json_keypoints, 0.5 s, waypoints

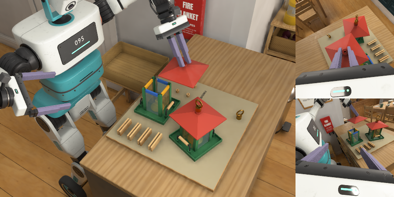R 256 -216 1145, 23 88 -41, 86 -38 -33, 128. L 527 179 1126, 54 -16 -83, -29 -96 0, 22. Base. Camera 1001 -635 1878, -45 54 -71, 80 60 -5
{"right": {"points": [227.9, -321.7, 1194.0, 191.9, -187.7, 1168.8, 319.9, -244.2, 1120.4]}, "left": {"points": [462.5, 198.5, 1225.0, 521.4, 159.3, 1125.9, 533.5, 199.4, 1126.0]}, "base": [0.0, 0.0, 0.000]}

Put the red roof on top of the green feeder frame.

{"right": {"points": [227.7, -321.7, 1194.0, 191.9, -187.7, 1168.8, 319.7, -244.3, 1120.4]}, "left": {"points": [388.6, 135.8, 1236.5, 449.9, 106.0, 1137.2, 455.9, 125.1, 1137.2]}, "base": [-0.2, 0.0, 0.000]}
